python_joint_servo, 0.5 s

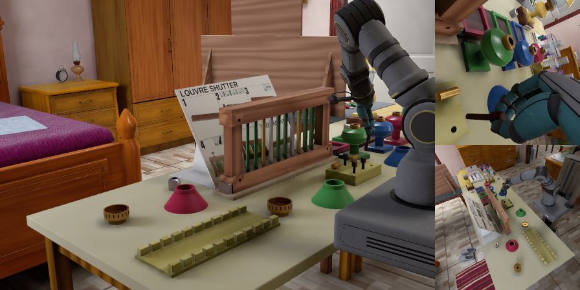R joints -5 37 -57 104 2 26 25, 362 -374 135, -26 -8 -96, 33 -94 -1, 8, tips 12 29 104, 20 49 105, 5 49 105. Torso joints 521. Base. Camera -262 1008 479, 64 -72 -25, -75 -66 -3
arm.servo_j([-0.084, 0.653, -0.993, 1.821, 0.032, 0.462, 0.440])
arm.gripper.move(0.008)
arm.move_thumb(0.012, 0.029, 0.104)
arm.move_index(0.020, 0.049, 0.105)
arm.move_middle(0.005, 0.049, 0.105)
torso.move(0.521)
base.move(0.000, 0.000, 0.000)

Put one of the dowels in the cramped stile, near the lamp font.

arm.servo_j([0.163, 0.513, -0.815, 1.756, 0.281, 0.506, 0.415])
arm.gripper.move(0.000)
arm.move_thumb(0.014, 0.042, 0.100)
arm.move_index(0.019, 0.043, 0.104)
arm.move_middle(0.005, 0.044, 0.103)
